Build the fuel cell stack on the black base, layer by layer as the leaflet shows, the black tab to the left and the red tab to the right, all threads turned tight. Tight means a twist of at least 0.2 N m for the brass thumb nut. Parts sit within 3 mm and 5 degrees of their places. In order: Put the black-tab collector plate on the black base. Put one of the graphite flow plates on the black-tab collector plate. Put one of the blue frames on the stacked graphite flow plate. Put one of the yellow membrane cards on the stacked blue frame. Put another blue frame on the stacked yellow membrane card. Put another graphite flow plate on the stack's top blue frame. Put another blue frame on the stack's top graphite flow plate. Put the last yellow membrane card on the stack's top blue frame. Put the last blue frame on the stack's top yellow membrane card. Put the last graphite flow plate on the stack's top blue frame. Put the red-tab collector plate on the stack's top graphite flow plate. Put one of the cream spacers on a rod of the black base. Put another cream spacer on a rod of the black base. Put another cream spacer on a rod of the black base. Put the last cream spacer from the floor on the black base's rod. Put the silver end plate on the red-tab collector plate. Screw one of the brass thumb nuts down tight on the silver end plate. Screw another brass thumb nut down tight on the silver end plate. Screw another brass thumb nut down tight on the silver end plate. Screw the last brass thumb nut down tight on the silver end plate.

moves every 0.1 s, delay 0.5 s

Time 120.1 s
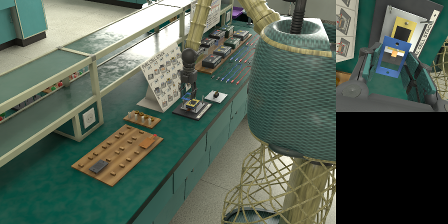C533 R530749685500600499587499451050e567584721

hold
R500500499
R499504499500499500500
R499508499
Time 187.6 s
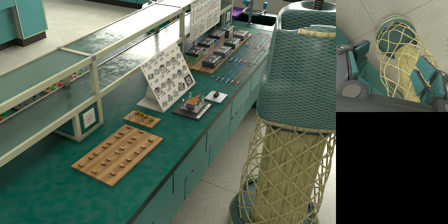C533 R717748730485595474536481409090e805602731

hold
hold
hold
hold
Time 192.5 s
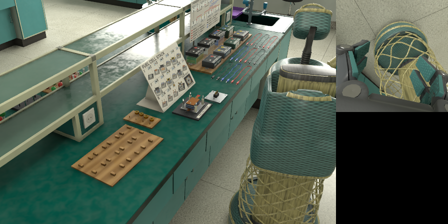C533 R716825733486596474537481409090e803679740

R500520500e500520500
R499519500e500519499
R499517500e501518497
R500513500e502516496
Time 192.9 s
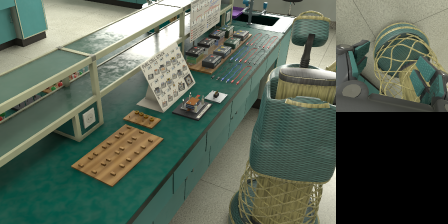C533 R716834733486596474537481409090e803687740

R500510500e502512497
R500507500e500508500
R500504500e500504501
hold
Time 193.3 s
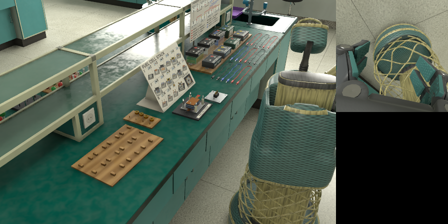C533 R716842733486596474537481409090e803696740

hold
hold
R504509506501507496497
R509518513502514491494
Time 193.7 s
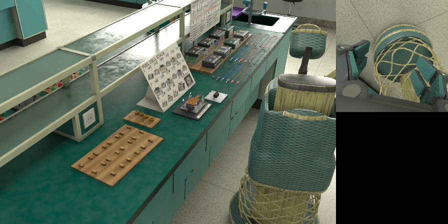C533 R716847733486596474537481409090e804702739

R514525520504520486500
R517530524505525484497
R518532526507527484500e463508528
R519533527509527484496e471516526
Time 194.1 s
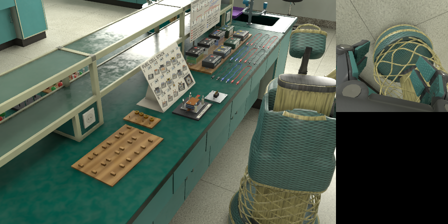C533 R716848733486596475536481409090e804702739

R519533527510527485500e480523523
R519533527511528485497e488529521
R519532527512527486500
R519532527514527487496
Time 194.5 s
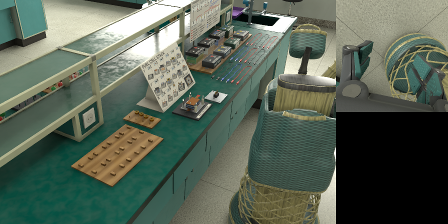C533 R723860742499598483500483401081e790701749

R519533526516527488500
R519533526517526488497
R519532526517526489500
R519532527518526490497
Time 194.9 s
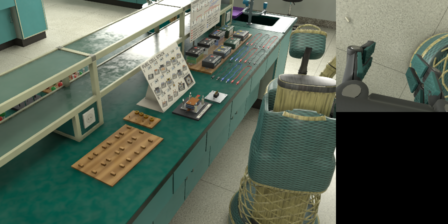C533 R731875754517598493457501410074e781711759

R519532526520525491500
R519533526521524492496
R518532526522523492500
R518532526523522493497
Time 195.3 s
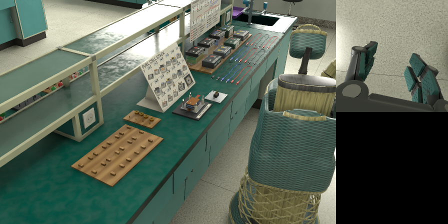C533 R739889766534594505428530438066e779728766

R519532526525522494500
R520532526526521494496
R519532526526520495500
R518532526527519496497
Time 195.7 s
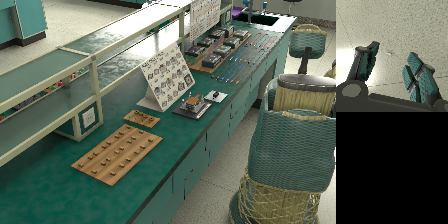C533 R748904778550585515417552481059e778747770

R519532526528517496500
R519533526528516497496
R519534526529515498500
R519535526530514498497
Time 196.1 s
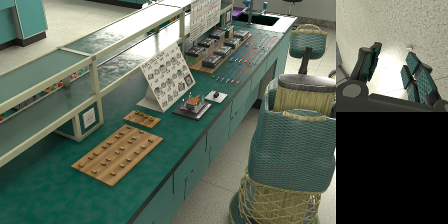C533 R756918790564573525424558529052e777768771

R519538525530512498500
R518542524528510498500
R515545519521507499500
R511544514513504500500
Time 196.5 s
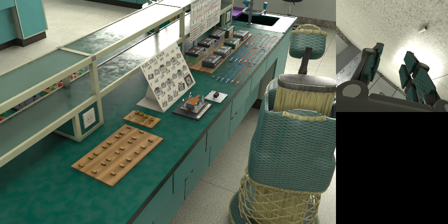C533 R764933802575557533440540569044e775790768

R507537508
R503527504502499500500
R502514501
R501505500
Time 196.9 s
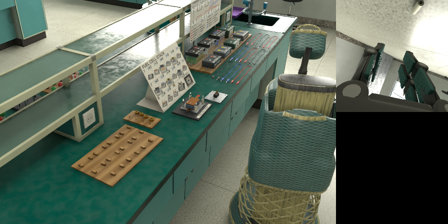C533 R772951813583540538455508589041e767815762

hold
hold
hold
hold
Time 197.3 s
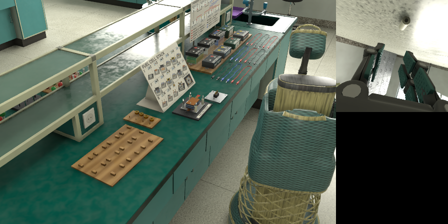C533 R774966816584537539458500591041e757834753

hold
R501500500
hold
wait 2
R501508502500500500492
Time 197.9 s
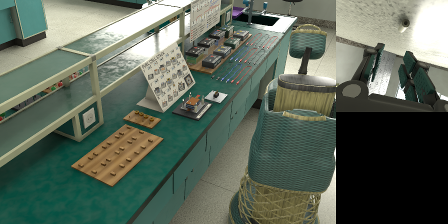C533 R775966816584537540457500590041e757835753

R502516504500500500489
R502520504
R502520503
R500518501
R499514500
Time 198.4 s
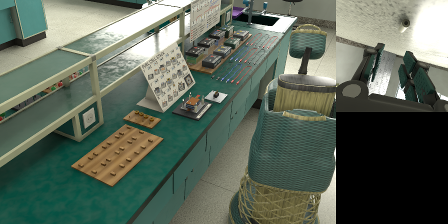C533 R775966816584537540457500590041e757835753

R500509500
R500506500
hold
R500501499
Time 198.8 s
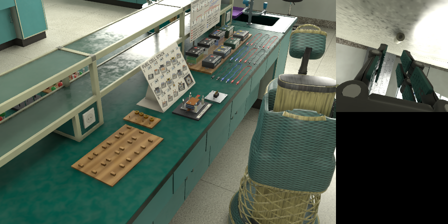C533 R776974818584537540457500590030e750845747

R500501499500500500479
hold
hold
hold
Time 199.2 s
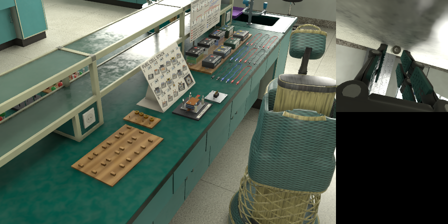C533 R776979818584537540457500590030e745851742

R500500500
R500500500500500500495
hold
hold
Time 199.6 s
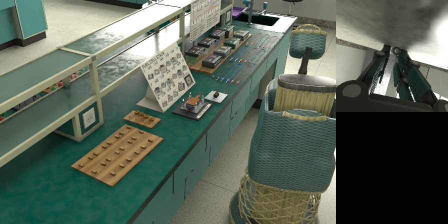C533 R776979818584537540457500590013e745851742

R500489501
R500476501499500501500
R500462502495499501500e534450533
R499453501491499501500
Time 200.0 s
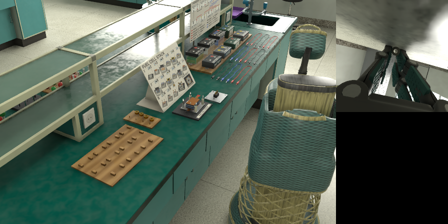C533 R776979818584537540457500590013e745851742

R498448502486498502500
R497446503481497503500
R496446503478495504500
R496446503476494505500
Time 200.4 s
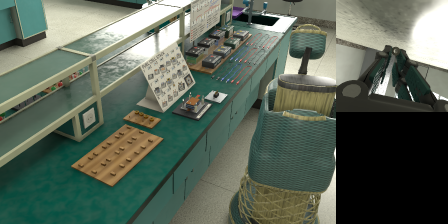C533 R776972818583538540456501590013e751844747

R496447502475493506500
R495446503475492506500e524435509
R494446503476491507500e522437505
R495446502476490508500e521439501
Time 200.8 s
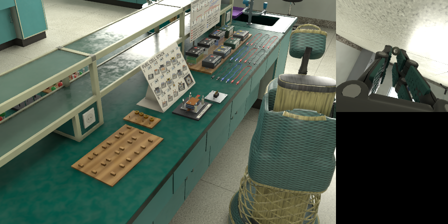C533 R774950818579550535451520585013e767817761

R495446502476489509500e521444497
R494446502477488509500
R494446502478488510500
R495446502478488510500
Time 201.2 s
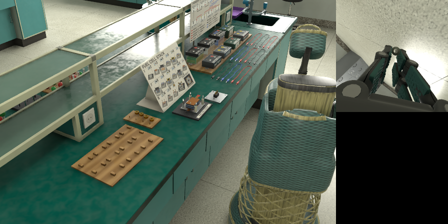C533 R772927819571567523438543566013e779788767

R495446503479487511500
R494446502480486512500
R494446502481486513500
R494446502481485513500
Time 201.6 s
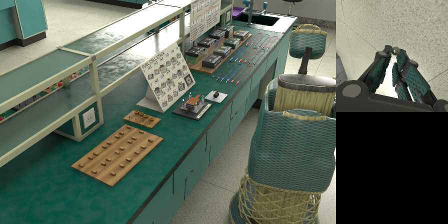C533 R769903819558581509423552536013e789763766

R494446502482485514500
R494445502482485515500
R495446502483485515500e515490486
R494449502485486515500e512492488
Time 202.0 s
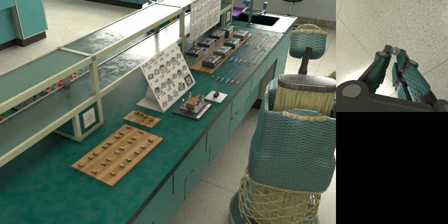C533 R767880820544590494410544504013e797745760

R496459501488489513500
R497469501491492509500
R498484501495495505500
hold
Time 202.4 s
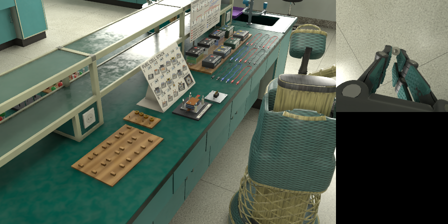C533 R764856821528593478406521473013e805735753

R500500500
hold
hold
R500498500
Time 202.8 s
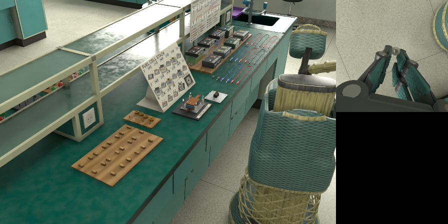C533 R762840822516593467410501457013e808732749

R500495500e501496499
R500491499e501492500
R499488499e500488500
R499486500e500486500
R500483500e500483500
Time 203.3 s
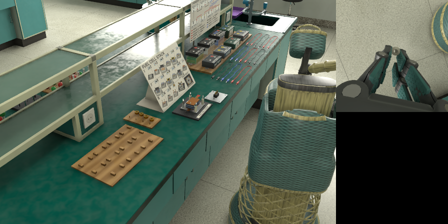C533 R763840822516593466410500457013e808732749

R500480500e500480500
R500477500e500479499
R500477500e501480499
R500477500e501479499
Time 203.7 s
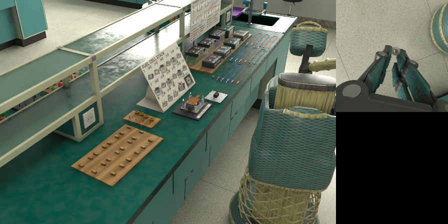C533 R762835822516593466410500457013e809729748

R499478500e500478500
R499478500e500478500
R500478500e500478500
R500478500e500478500
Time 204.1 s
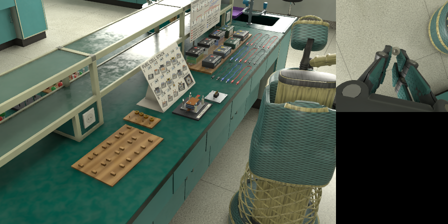C533 R763826822516593466410500457013e809720748

R499479500e500478500
R499477500e500478500
R500477500e500478500
R500479500e500478500
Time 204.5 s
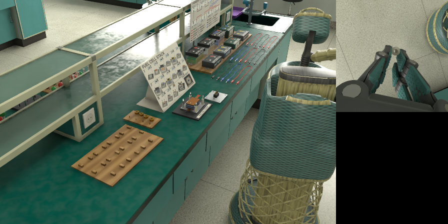C533 R763816822516593466410500457013e809711748

R500479500e500478500
R500478500e500478500
R499476500e500478499
R499480500e500481500
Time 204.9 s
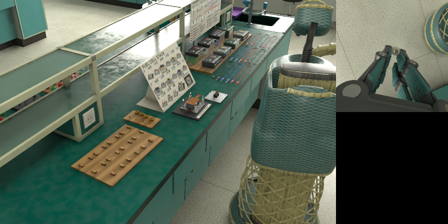C533 R762806822516593466410500457013e809701748

R500480500e500480500
R500479500e500479500
R499480500e500480500
R499481500e500480500
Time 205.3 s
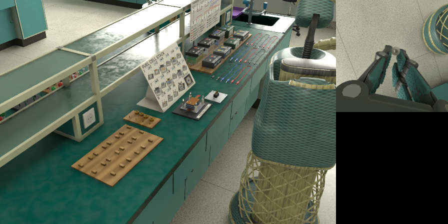C533 R763797822516593466410500457013e809691748

R500479500e500479500
R500479499e501479499
R500478499e501479499
R500479500e500480500
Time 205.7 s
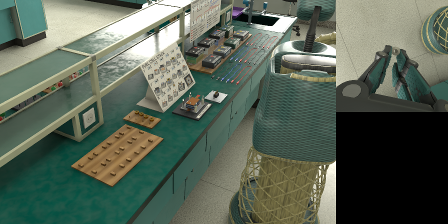C533 R763787822516593466410500457013e809682748

R499479501e500480500
R499479500e500479500
R500478500e500478500
R500479500e500478500
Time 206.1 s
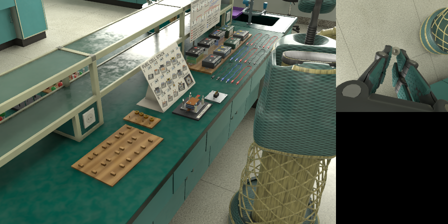C533 R763778821516593466410500457013e809673748

R499478500e500478500
R499478500e500478500
R500476500e500477499
R500480499e500480500
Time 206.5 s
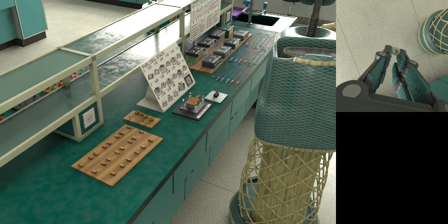C533 R763769822516593466410500457013e809664748

R499481499e500480500
R499480500e500479500
R500477500e500478500
R500478500e500479500
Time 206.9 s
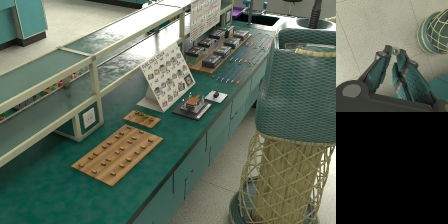C533 R763759822516593466410500457013e809654748

R500480500e500480500
R499484500e500482501
R499486500e500484501
R500490500e500488500
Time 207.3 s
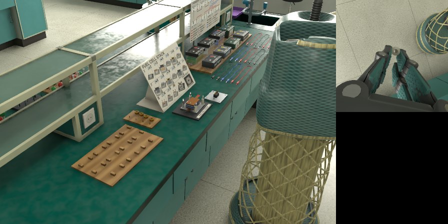C533 R762750822516593466410500457013e809645748

R500493500e500494500
Re501498499
hold
hold
